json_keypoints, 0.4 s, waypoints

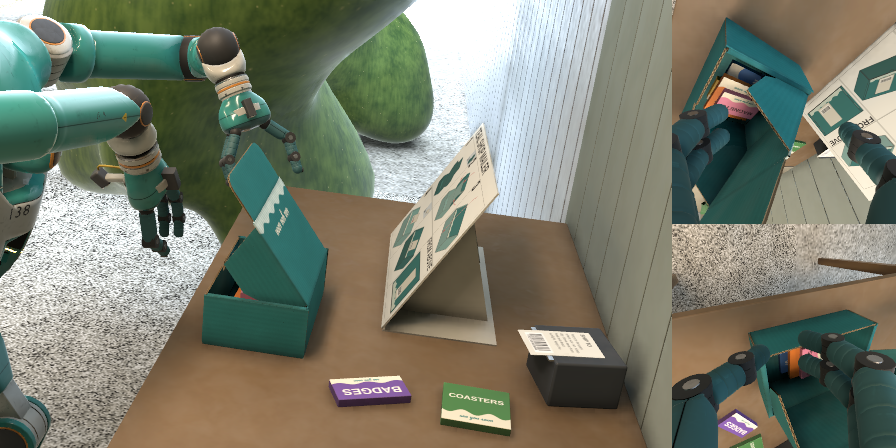R 405 -103 167, 17 38 -91, -1 92 38, 24, tips 0 -21 145, 12 20 147, -12 20 147. L 511 143 200, 48 -25 -84, 76 59 27, 94, tips 0 56 146, 12 -55 147, -12 -55 147. Base. Camera 752 -1354 728, -7 93 -37, 99 12 10
{"right": {"points": [384.8, -148.9, 276.4, 405.3, -123.3, 158.9, 404.8, -83.1, 175.7], "thumb": [0.0, -20.8, 145.3], "index": [11.5, 19.9, 146.9], "middle": [-11.5, 19.7, 146.8]}, "left": {"points": [452.7, 173.2, 300.6, 554.3, 177.0, 215.1, 467.0, 109.8, 184.7], "thumb": [0.0, 56.3, 145.7], "index": [11.5, -54.7, 147.0], "middle": [-11.5, -55.4, 146.7]}, "base": [0.0, 0.0, 0.000]}

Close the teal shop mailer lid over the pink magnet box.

{"right": {"points": [434.4, -210.2, 316.1, 404.2, -159.2, 209.5, 412.5, -123.5, 233.2], "thumb": [0.0, -20.9, 145.2], "index": [11.5, 20.0, 146.9], "middle": [-11.5, 19.9, 146.8]}, "left": {"points": [493.7, 194.7, 341.6, 597.3, 163.1, 264.2, 494.1, 156.7, 214.1], "thumb": [0.0, 55.8, 145.5], "index": [11.5, -54.3, 146.8], "middle": [-11.5, -55.8, 146.7]}}
